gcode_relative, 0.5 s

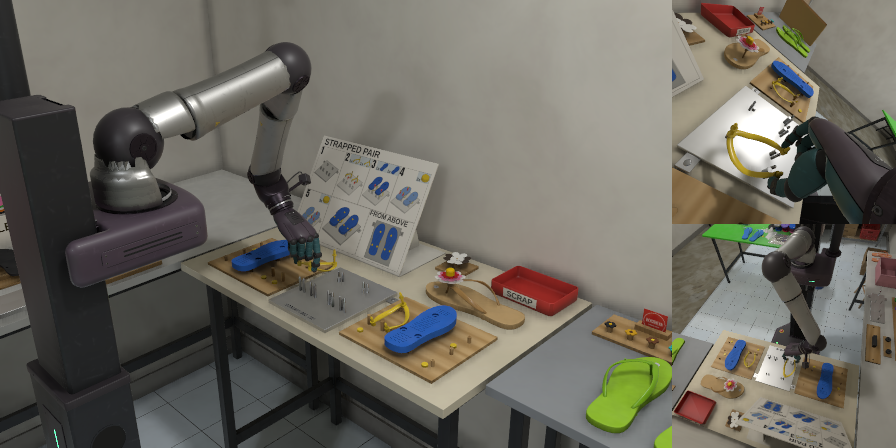R 499 74 75, 2 0 -100, 0 -100 0, 31, tips 15 15 124, 15 76 126, 6 45 65, -10 42 58, -22 41 52. Base. Camera -463 -1082 800, 63 68 -38, 73 -69 -3

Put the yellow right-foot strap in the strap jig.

G91 G1 X-0.6 Y-4.3 Z-4.7 A-0.4 B0.7 C-0.1 S15.3
